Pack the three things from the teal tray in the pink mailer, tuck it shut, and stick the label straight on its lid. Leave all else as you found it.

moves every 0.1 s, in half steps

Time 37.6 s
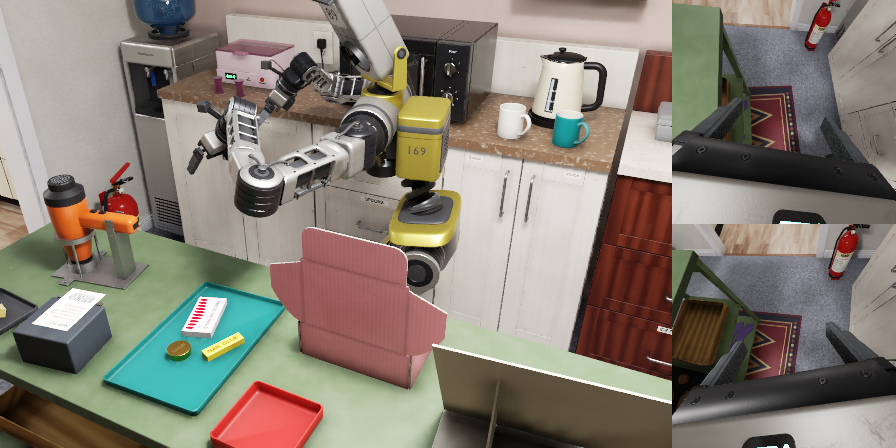C530 R442655666435575507510500599110e498648723 L421655592451576543566500575110e466628500

B433500500
B436500500
B440500500
B445500500
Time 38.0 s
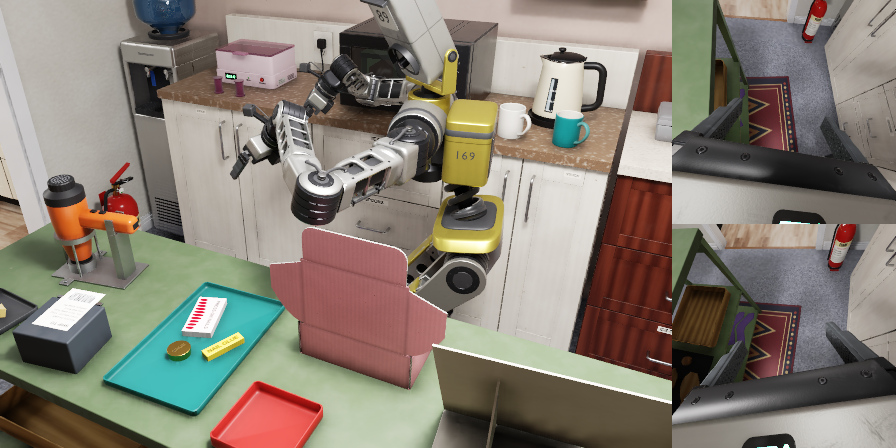C530 R469655659435575507510500599110e525648715 L448655585451576543566500575110e493628493

B451500500
B459500500
B467500500
B476500500
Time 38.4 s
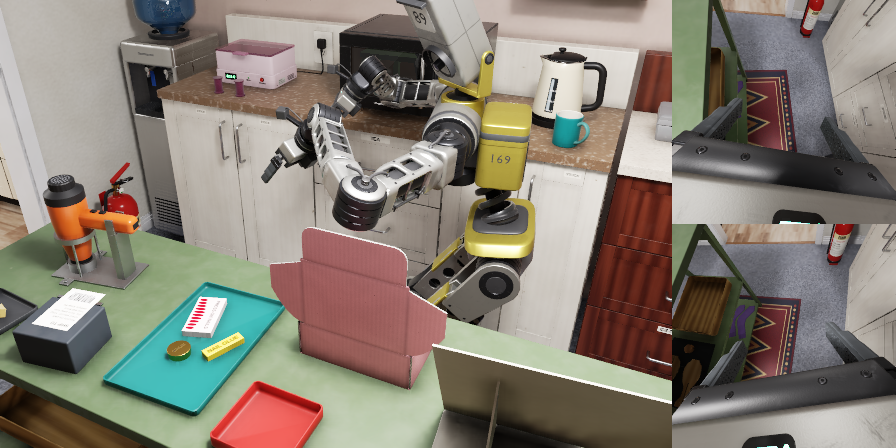C530 R487655654435575507510500599110e543648710 L466655580451576543566500575110e511628488

B485500500
hold
B500500504
B502500510
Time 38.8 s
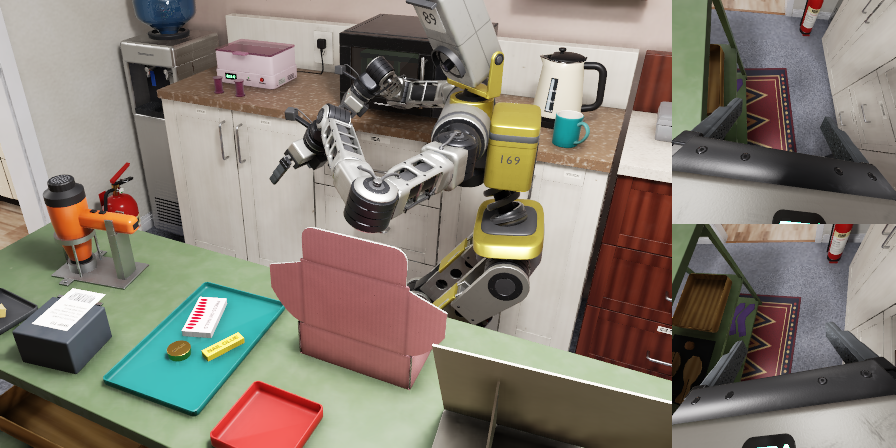C530 R490655652435575507510500600110e546648709 L470655578451576543565500576110e515628486

B502500518
B502500525
R500500498 L500500498 B503500532
L500500498500498500500 B504500539
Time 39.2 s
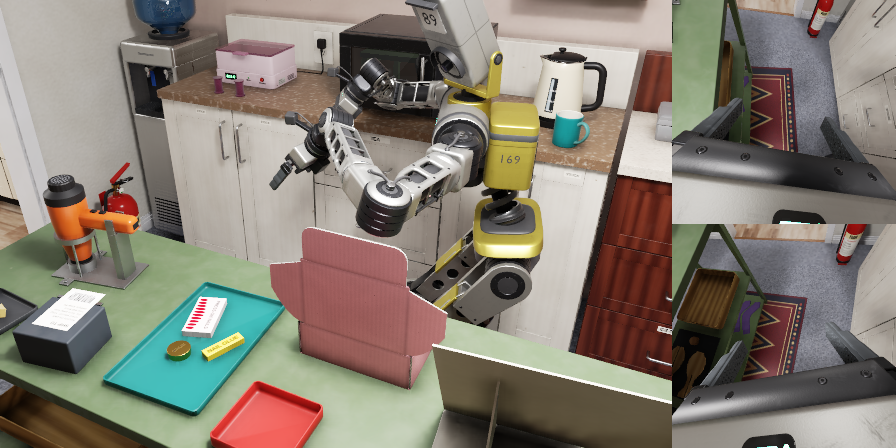C530 R485655646434575502503500600110e537648706 L470655570448576539560500580110e522628482

B506501546
B507501552
R498500498 B507500557
B507500563
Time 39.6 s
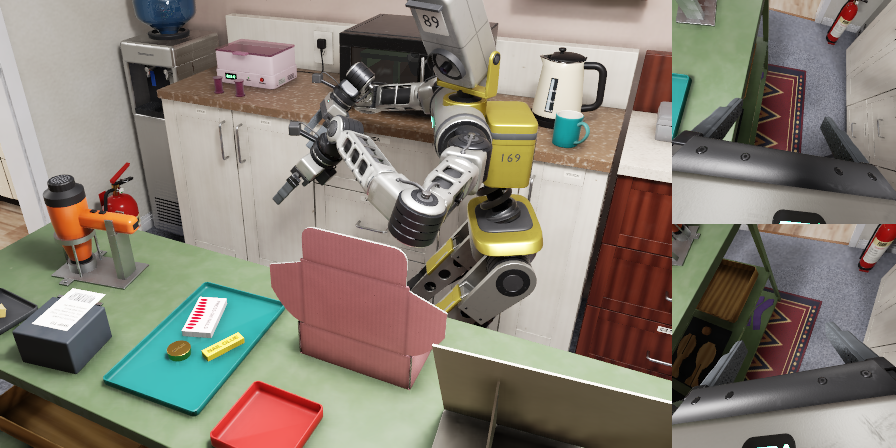C530 R476655629435575492487500599110e518648697 L472655553442576530546500589110e537628473

B508500568
L500500498 B509501572
B509501575
B510501578
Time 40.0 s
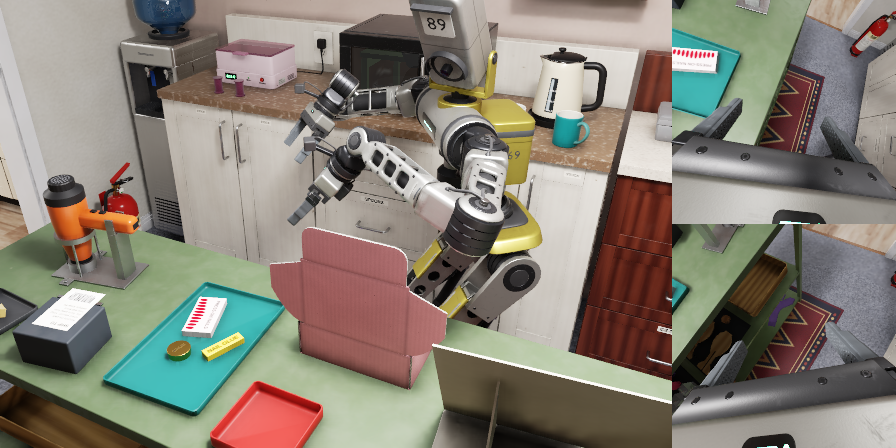C530 R467655605438575478467500594110e494648680 L480655529437576517526500597110e560628466

B510501581
B510501583
B510501584
B510500584
